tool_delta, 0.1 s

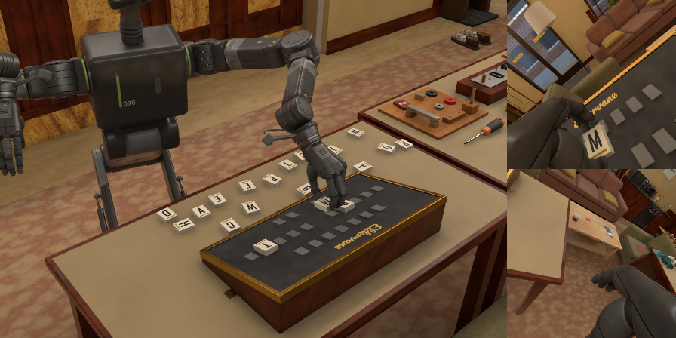R -569 779 1230, 0 100 0, 22 1 -97, 96, tips 15 -12 123, 21 106 124, 4 106 125, -13 107 122, -28 104 102. L 175 857 1154, 14 98 -16, -59 21 78, 40, tips 15 -18 124, 24 -73 126, 7 -73 125, -10 -43 56, -22 -42 51. Base. Camera 996, 0 55 83, 100 0 0

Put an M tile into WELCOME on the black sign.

R500500501 L548474507503500499485t502477494i499512498m500512497r500501501l500500500 B500500500
